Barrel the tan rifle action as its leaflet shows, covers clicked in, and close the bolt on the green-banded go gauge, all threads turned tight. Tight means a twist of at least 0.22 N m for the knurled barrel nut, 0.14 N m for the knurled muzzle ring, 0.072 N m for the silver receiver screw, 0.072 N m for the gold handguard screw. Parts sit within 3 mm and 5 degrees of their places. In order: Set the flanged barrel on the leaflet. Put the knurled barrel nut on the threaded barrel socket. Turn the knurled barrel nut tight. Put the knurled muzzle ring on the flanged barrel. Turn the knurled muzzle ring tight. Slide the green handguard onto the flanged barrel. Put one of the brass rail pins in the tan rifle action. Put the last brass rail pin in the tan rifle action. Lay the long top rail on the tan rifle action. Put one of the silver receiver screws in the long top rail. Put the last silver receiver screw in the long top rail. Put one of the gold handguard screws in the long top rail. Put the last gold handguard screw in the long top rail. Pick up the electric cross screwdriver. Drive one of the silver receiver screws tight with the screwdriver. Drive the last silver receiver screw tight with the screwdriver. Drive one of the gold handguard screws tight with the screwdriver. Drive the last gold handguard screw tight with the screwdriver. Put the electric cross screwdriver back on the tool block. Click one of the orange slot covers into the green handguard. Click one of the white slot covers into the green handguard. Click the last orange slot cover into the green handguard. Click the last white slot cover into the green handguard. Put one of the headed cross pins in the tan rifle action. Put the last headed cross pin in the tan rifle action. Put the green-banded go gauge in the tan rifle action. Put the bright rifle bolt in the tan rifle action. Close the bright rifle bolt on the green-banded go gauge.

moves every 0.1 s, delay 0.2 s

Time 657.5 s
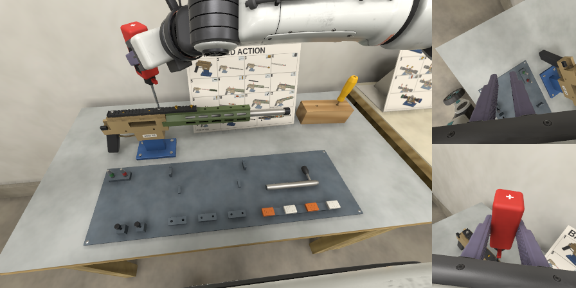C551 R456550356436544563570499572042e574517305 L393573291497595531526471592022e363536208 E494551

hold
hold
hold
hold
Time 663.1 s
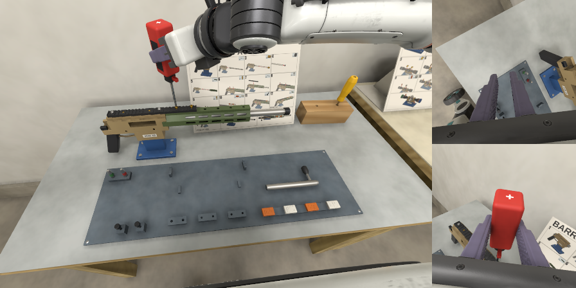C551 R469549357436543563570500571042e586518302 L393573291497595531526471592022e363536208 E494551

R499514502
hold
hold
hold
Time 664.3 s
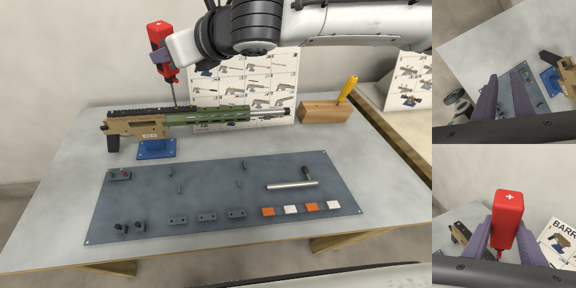C551 R469550357436543563570500571042e586518302 L393573291497595531526471592022e363536208 E494551

hold
hold
R501514501
hold
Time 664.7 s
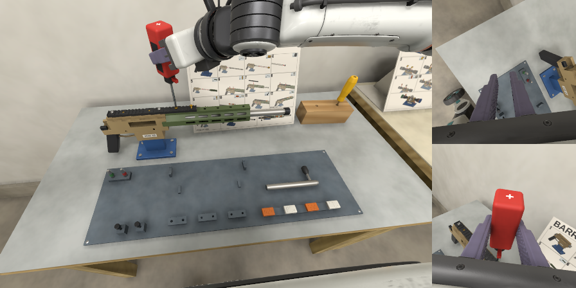C551 R468550357435543563570500572041e586519302 L393573291497595531526471592022e363536208 E494551

R501514502
hold
hold
hold
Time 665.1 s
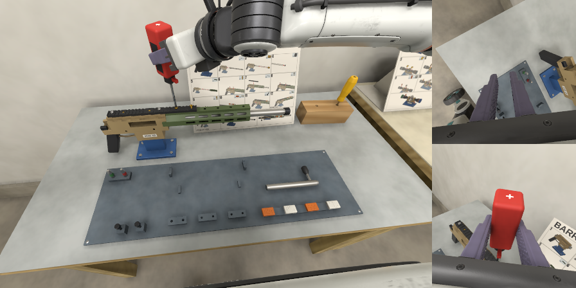C551 R468550357434543562568499573042e587518302 L393573291497595531526471592022e363536208 E494551

R502513503
R501512503497502500500
R501510503497501499500
R501508502497499499500
R501504501498499499500
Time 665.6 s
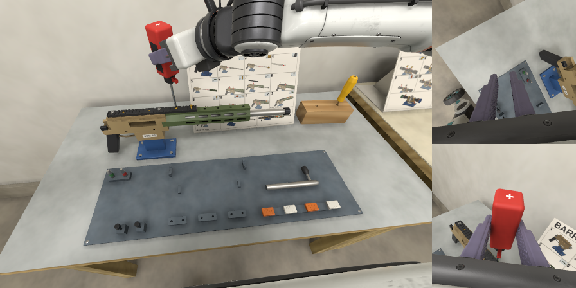C551 R468550357434543562568499573042e587518302 L393573291497595531526471592022e363536208 E494551

R501500500499499499500
R503494500
R507488501499501499500
R515485501500503499500
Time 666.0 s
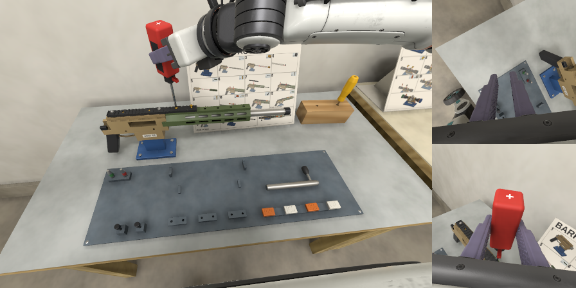C551 R468550357433543560567500574042e587518301 L393573291497595531526471592022e363536207 E494551

R519489501501503500500
R520496502501502501500
R519500503500501501500
R513504501500501501500
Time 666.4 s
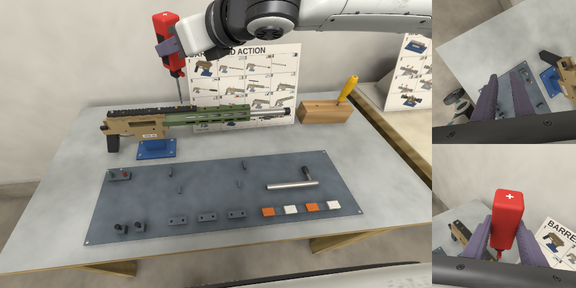C551 R475545357436544562570500572042e593515298 L393573291497595531526471592022e363536207 E494551

R506504500
R502503500
hold
hold
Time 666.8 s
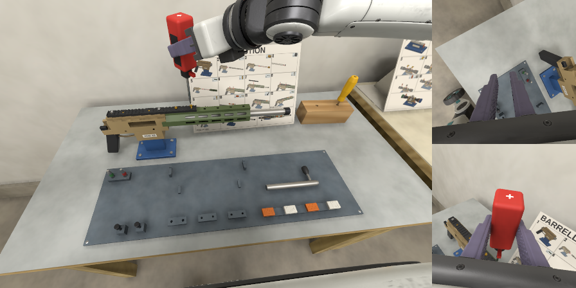C551 R480547358436543563570500571042e596517297 L393573291497595531526471592022e363536207 E494551

hold
R500500500
R499501500
R499502500
R500502500
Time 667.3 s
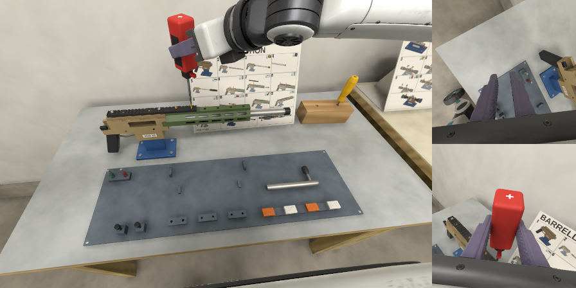C551 R480547358436544563570500571042e596517297 L393573291497595531526471592022e363536207 E494551

hold
hold
hold
hold
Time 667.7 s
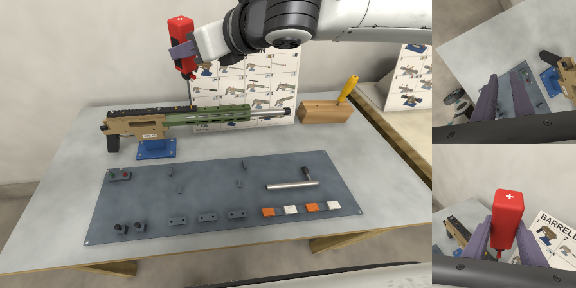C551 R480548358436544563570500571042e596518297 L393573291497595531526471592022e363536207 E494551

hold
R500502500
R500505500
R500507500
R500509500
R500510501
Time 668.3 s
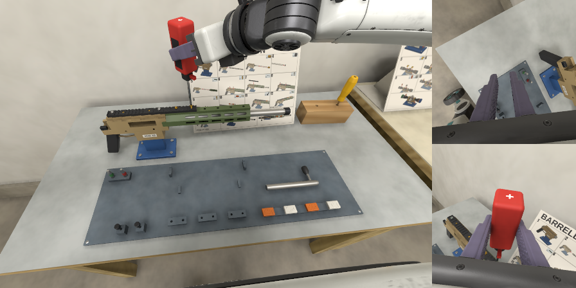C551 R480549358436543563570500571042e596518297 L393573291497595531526471592022e363536208 E494551

R500511501
R500512502
hold
R499513502
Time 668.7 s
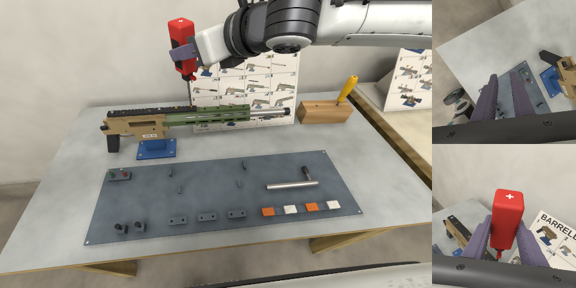C551 R480549358436542564570500571042e596519298 L393573291497595531526471592022e363536208 E494551

hold
hold
hold
R500513502
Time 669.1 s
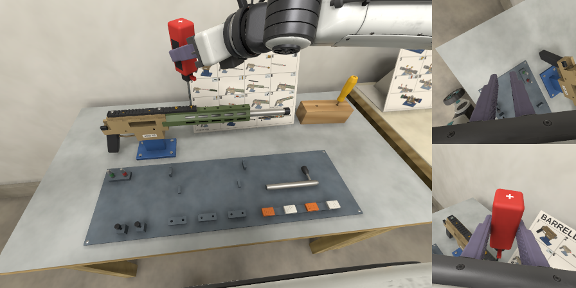C551 R480549358436542564570500571042e596519298 L393573291497595531526471592022e363536208 E494551

hold
hold
R499513502
hold
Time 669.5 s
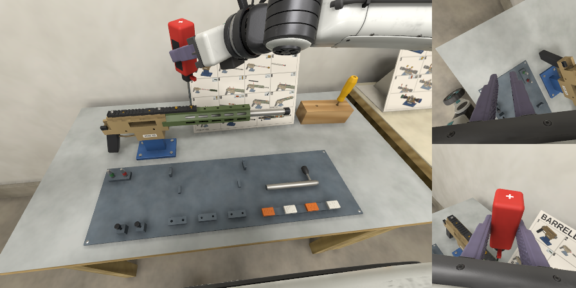C551 R480549358435542564570500571042e596519298 L393573291497595531526471592022e363536208 E494551

hold
hold
R500513502
hold
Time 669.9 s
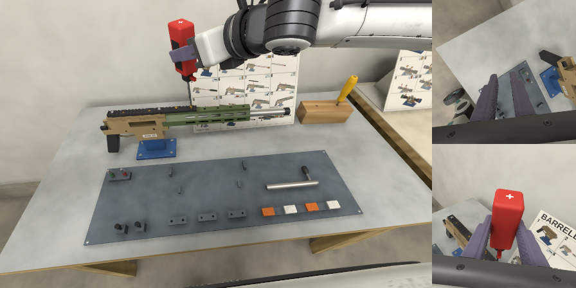C551 R480549358436542564570499571042e596519298 L393573291497595531526471592022e363536208 E494551

hold
hold
R499513502
hold
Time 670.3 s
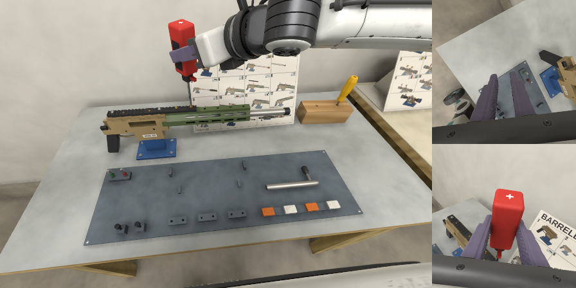C551 R480550358435542564570500571042e596519298 L393573291497595531526471592022e363536208 E494551

hold
hold
R500513502
hold
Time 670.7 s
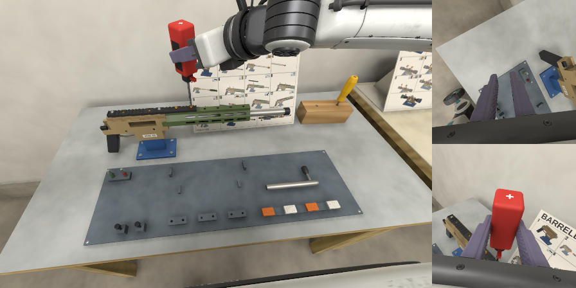C551 R480550358436542564570499571042e596519298 L393573291497595531526471592022e363536208 E494551

R500513502
R500513503498501500500
hold
hold
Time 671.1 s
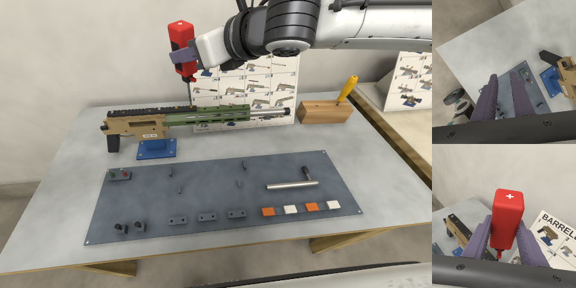C551 R479550358434542562569499573042e597519298 L393573291497595531526471592022e363536208 E494551

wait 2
R501512503
R501511503498502500500
R501508502498500500500
R501505502498499500500
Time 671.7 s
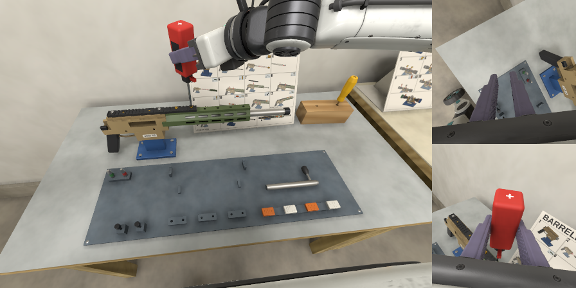C551 R479550358434542562568499573042e597519298 L393573291497595531526471592022e363536208 E494551

R500501502499498500500
R501496501
R506491502500502499500
R514487505500505499500
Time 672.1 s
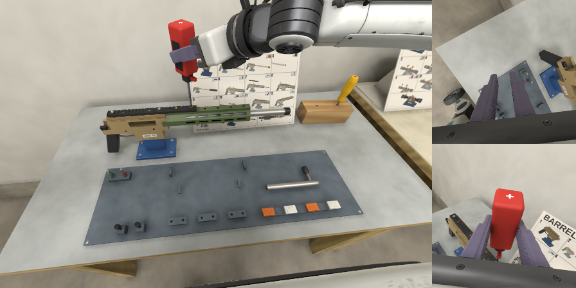C551 R480550358433543560567500575042e598519296 L393573291497595531526471592022e363536207 E494551

R526491508500507500500
R538497513500509501500
R550504517500511500500
R558509520500512500500
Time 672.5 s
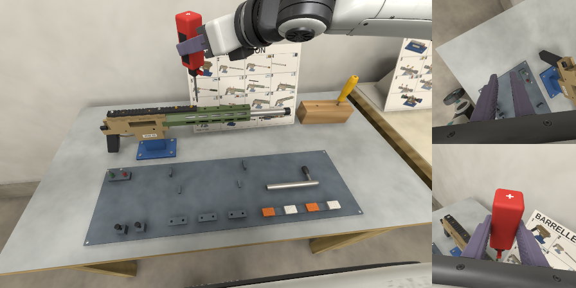C551 R488546361438543566573500569042e603517293 L393573291497595531526471592022e363536207 E494551

R561512521500511500500
R561512521501511500500
R561512520501511500500
R562513520500511500500
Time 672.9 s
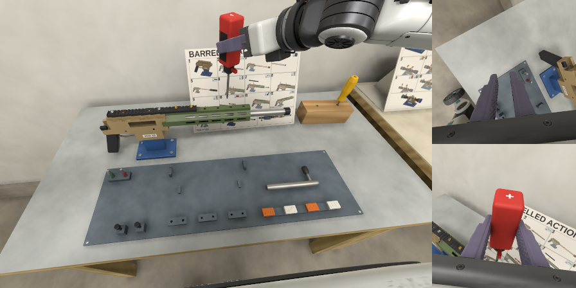C551 R510550369449543574582500557042e613521286 L393573291497595531526471592022e363536207 E494551

R562513521500512500500e519508478
R562513521500512500500e515505480
R562511520500511500500
R562511520500511500500
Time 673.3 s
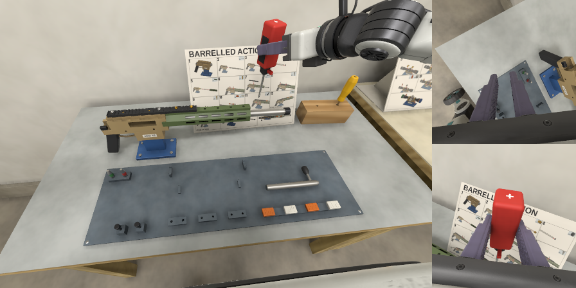C551 R538556378462543582591500542042e623526276 L393573291497595531526471592022e363536207 E494551

R562512520501512500500
R563513520501512500500
R562512519500511500500
R560513518500511500500
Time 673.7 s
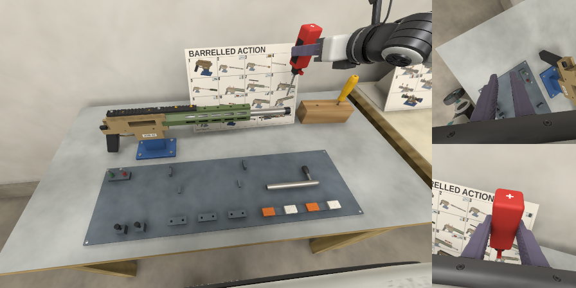C551 R566561387477543587597500526042e628529268 L393573291497595531526471592022e363536207 E494551

R554516517500510500500
R545519514500508500500
R532520510500506500500
R520520506501504500500
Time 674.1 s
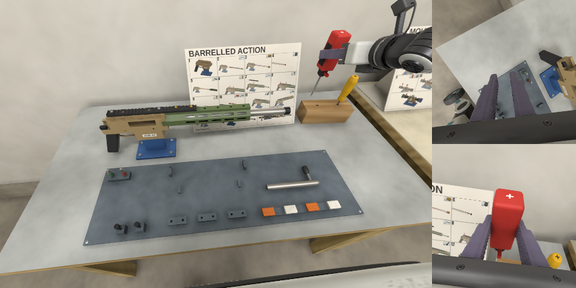C551 R592568395491543590599501510042e629532266 L393573291497595531526471592022e363536207 E494551

R509516502e499503502
R503510500500501500500
R500504500
hold
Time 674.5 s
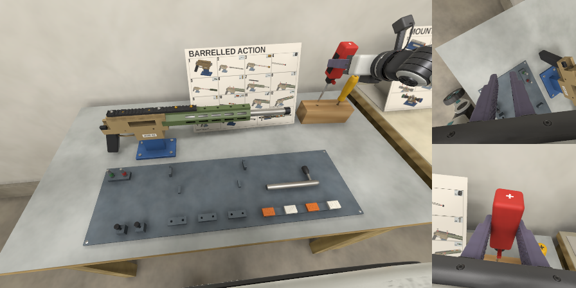C551 R602578398496542590600501504042e628534267 L393573291497595531526471592022e363536207 E494551

hold
R500499499
hold
R500501499
R500503499
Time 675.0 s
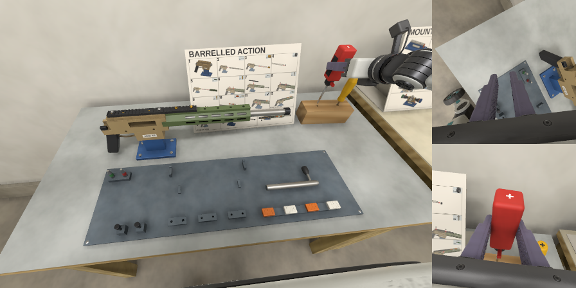C551 R602579398497543590600501503042e628535267 L393573291497595531526471592022e363536207 E494551

R501505498
R501505498500500499500
R500504499
R499503500
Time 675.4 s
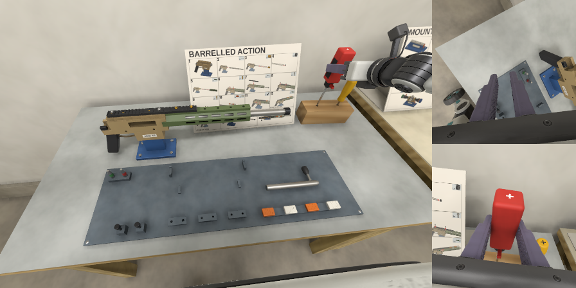C551 R603581397497543590600501503042e629535267 L393573291497595531526471592022e363536207 E494551

hold
R500500500
hold
hold
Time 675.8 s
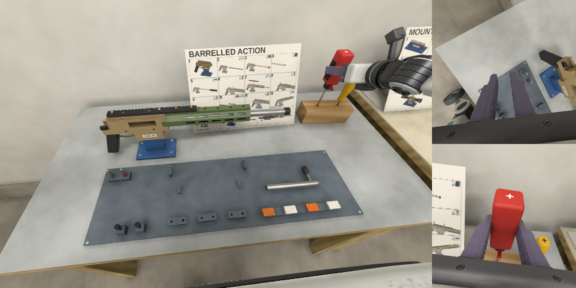C551 R603582398497543590600500503042e628536267 L393573291497595531526471592022e363536207 E494551

R500502499
R500507499
R500514500
R500520500
R500522500
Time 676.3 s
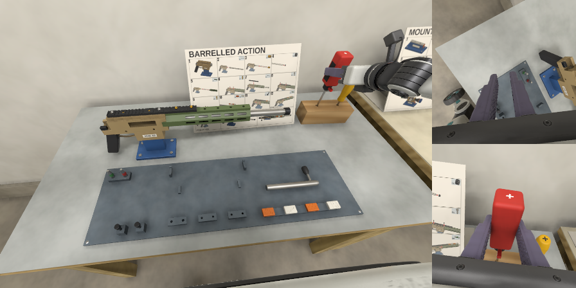C551 R603584397497543590600500503042e628537267 L393573291497595531526471592022e363536207 E494551

R500521499
R500516499
R500510500
R500504499
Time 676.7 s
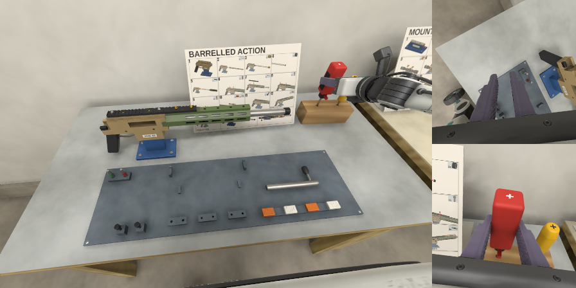C551 R603593397497543590600500504042e627541269 L393573291497595531526471592022e363536207 E494551

hold
R500499499
hold
hold
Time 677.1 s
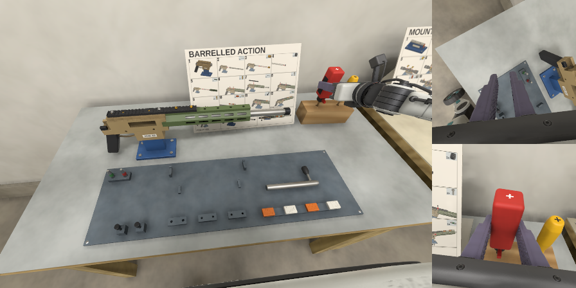C551 R603596397497543590600500503042e627542269 L393573291497595531526471592022e363536207 E494551

hold
hold
R500499499
hold
hold
R500499499500500500524
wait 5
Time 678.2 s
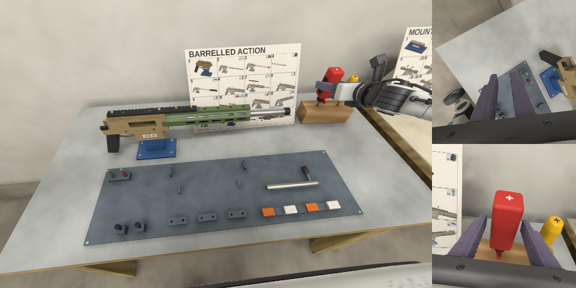C551 R603596397497543590600500503066e627542269 L393573291497595531526471592022e363536207 E494551

R500500497
R500497493
R500493485500501500500
R499489476499501501500
R496489467497503502500
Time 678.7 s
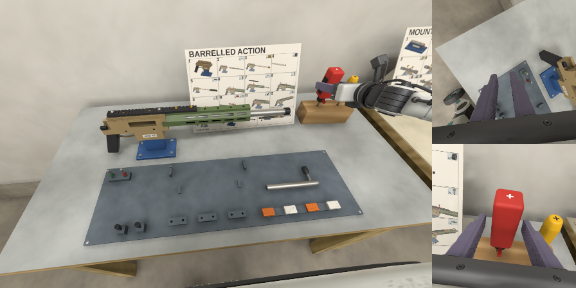C551 R603595396497543590600500503066e628542268 L393573291497595531526471592022e363536207 E494551

R490492459495507504500
R482498454492512507472
R475505451489516510500
R470511449486519512500
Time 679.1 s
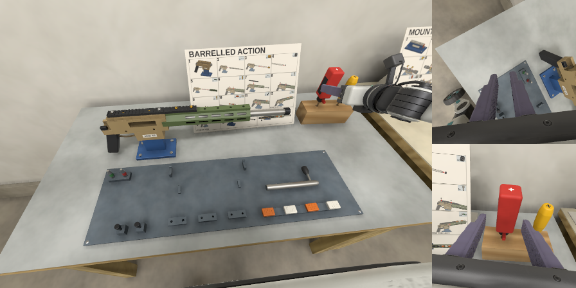C551 R600591382501546589600504497066e633539257 L393573291497595531526471592022e363536207 E494551

R466516448484521513500
R463518448484523514500e490498527
R461519447483523514500e485500533
R461518446483523514500e484502533
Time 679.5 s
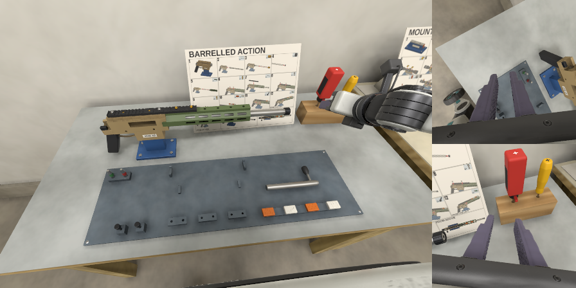C551 R588595360514564576593517468038e633539258 L393573291497595531526471592022e363536207 E494551

R461518445483523514500
R460516446483523514500
R459517446483523514500
R459517446483523513500
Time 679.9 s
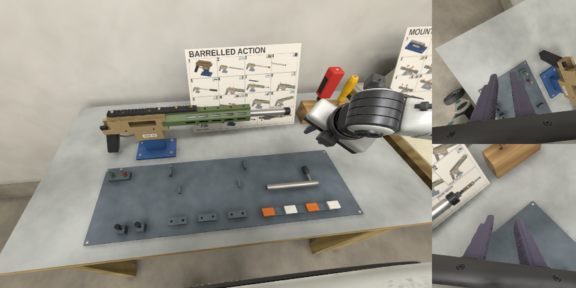C551 R571602336520583552572524434038e626539271 L393573291497595531526471592022e363536207 E494551

R458517445483523513500
R460518448484522513500e484511517
R463520453485520513500e487511511
R468522460487517511500e489515507
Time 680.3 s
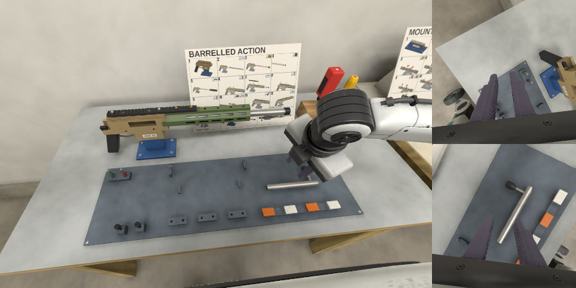C551 R551610310514597521536515408038e616544284 L393573291497595531526471592022e363536207 E494551

R475522470490513508500
R484520481493508506500
R492515490496504503500
R497510496
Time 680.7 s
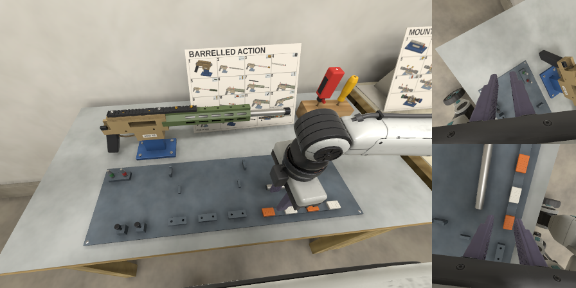C551 R540618295503600504514503401038e612549286 L393573291497595531526471592022e363536207 E494551

R499504499500500501500
hold
R500500500
hold
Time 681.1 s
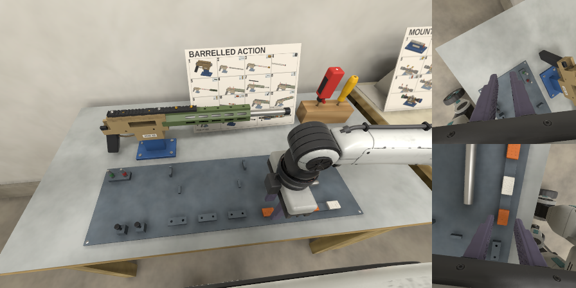C551 R537623292501600500510500400038e612552286 L393573291497595531526471592022e363536207 E494551

R500502501
R500504501
R499508500
R499513501
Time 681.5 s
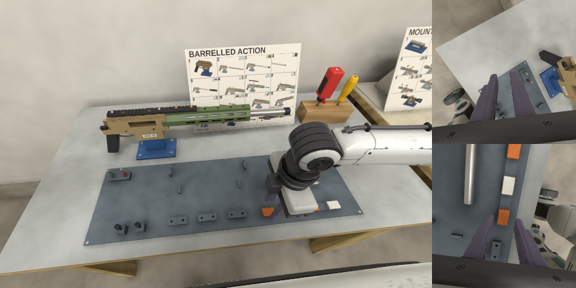C551 R537623293500600500510500401038e612552286 L393573291497595531526471592022e363536207 E494551

R499516501
R500516501
R500513500
R500508500
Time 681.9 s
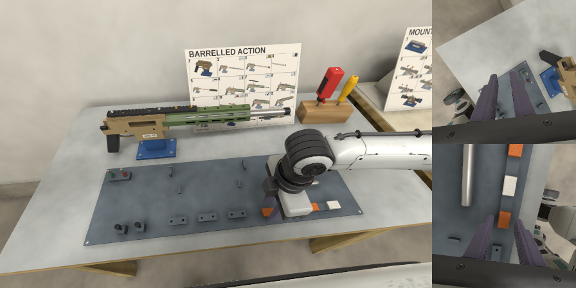C551 R537629293500600500510500401038e611556285 L393573291497595531526471592022e363536207 E494551

R500504500
R500502500
hold
hold
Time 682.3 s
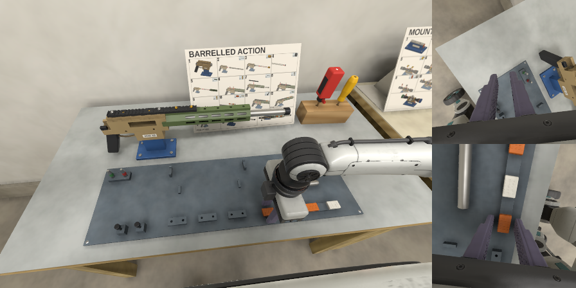C551 R537633293500600500510500401038e611557285 L393573291497595531526471592022e363536207 E494551

R500500500500500500462
hold
hold
hold
hold
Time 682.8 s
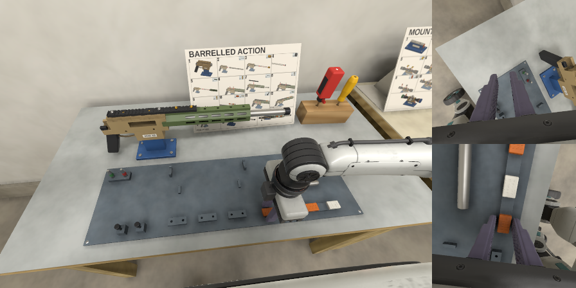C551 R537633293500600500510500401022e611557285 L393573291497595531526471592022e363536207 E494551

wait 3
R500497500
R500493500
R499486501
R497480503
R493473509
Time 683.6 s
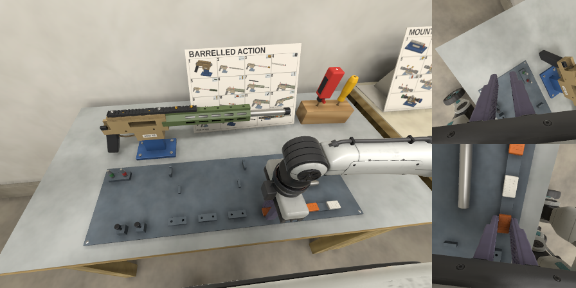C551 R537631293500600500510500401021e611555285 L393573291497595531526471592022e363536207 E494551

R488468515
R482467525
R476469533
R471471538
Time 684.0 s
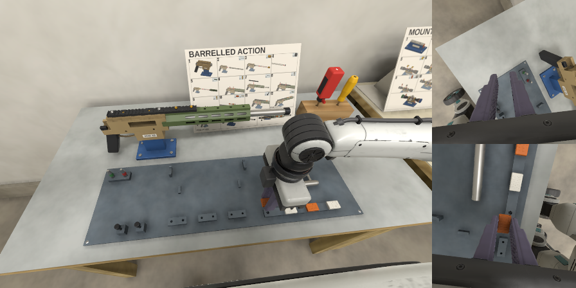C551 R533618298500600500510500401021e606550291 L393573291497595531526471592022e363536207 E494551

R468472541e466484523
R467472543e464482521
R468472544
R468472543
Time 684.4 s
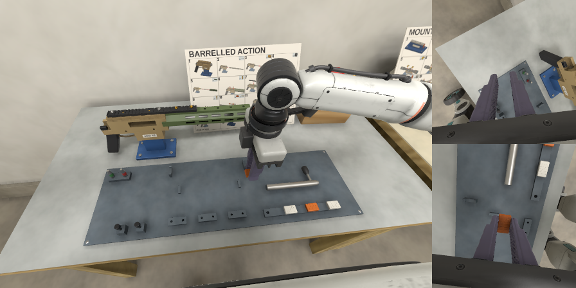C551 R522607313500600499510499401021e595546299 L393573291497595531526471592022e363536207 E494551

R468473543
R468473544
R469475543
R472482541
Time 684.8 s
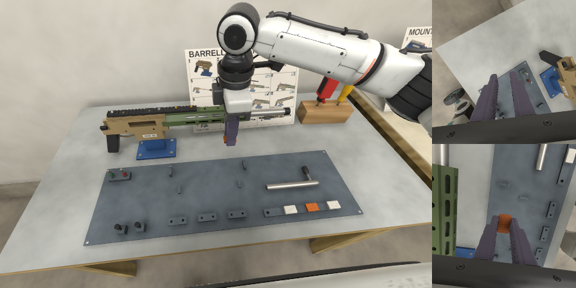C551 R508594332500600499510499401021e577538306 L393573291497595531526471592022e363536207 E494551

R476489537
R482498531
R488504524
R494507516
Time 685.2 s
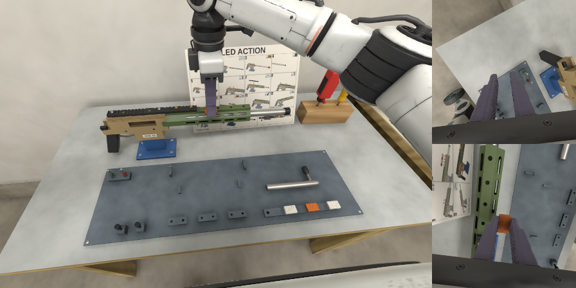C551 R495586349500600499510499401021e556532308 L393573291497595531526471592022e363536207 E494551

R499507509
R500506503
R500503501
hold
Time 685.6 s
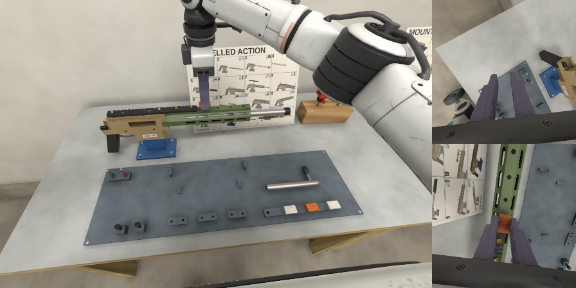C551 R492588357500600500510500401021e547531307 L393573291497595531526471592022e363536207 E494551

hold
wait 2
R500502500
R500504500
R500507501
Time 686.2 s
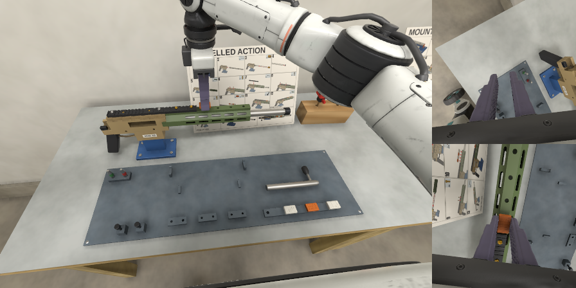C551 R492588357500600500510500401021e547532307 L393573291497595531526471592022e363536207 E494551

R500508501500501500500
R500510500
R500510500
R500512500499500500500
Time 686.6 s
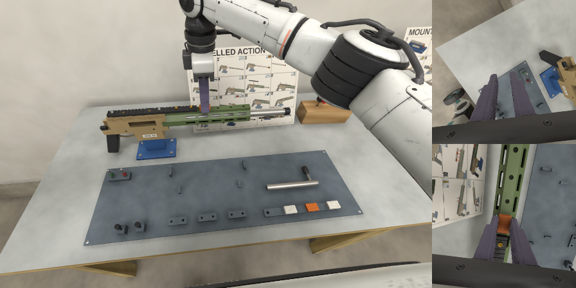C551 R492591357500600501509501400021e547533307 L393573291497595531526471592022e363536207 E494551

R500513500
hold
hold
R501511500
R501509500
